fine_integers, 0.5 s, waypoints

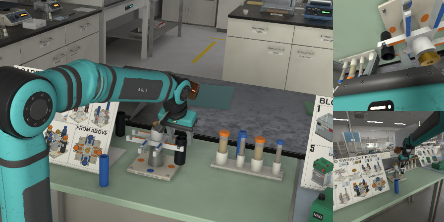R 555 -347 922, 39 -19 -90, 44 90 0, 54. Camera -808 -219 1570, 92 -5 -38, -3 -100 6
55506,-34734,92209,6163,26269,-1388,5399

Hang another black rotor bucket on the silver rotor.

60436,-34108,94974,4548,26760,-983,5615
